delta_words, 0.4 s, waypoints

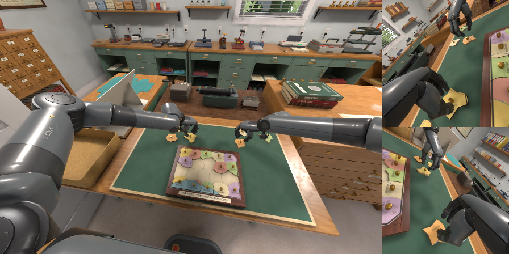R 284 548 465, -1 100 1, -63 -1 77, 27, tips 17 25 123, 25 69 124, 6 68 124, -13 40 67. L -2 561 512, -1 100 0, -81 -1 -59, 27, tips 17 -25 124, 25 -69 124, 6 -68 124, -13 -41 66. Base. Camera 1440, 0 71 71, 100 0 0

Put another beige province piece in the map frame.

R right 7 down 13 away 3 cw 3 tipright 1t500500500i500500500m500500500r500500500 L right 0 open 1t500500500i500500500m500499500r500500499 B500500500
